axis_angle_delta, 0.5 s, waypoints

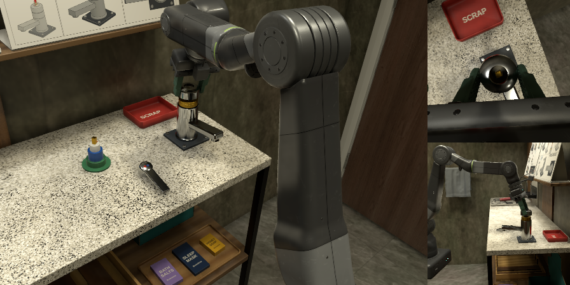R 673 -25 970, 36 -1 -93, -4 -100 0, 54. Base. Camera -210 382 1471, 72 -40 -56, -44 -90 8

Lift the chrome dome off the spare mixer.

position: -0.1 0.4 2.8; rotation: 0.31 -0.89 0.33 0.5; gripper: 4.4
base: 0.0 0.0 0.0
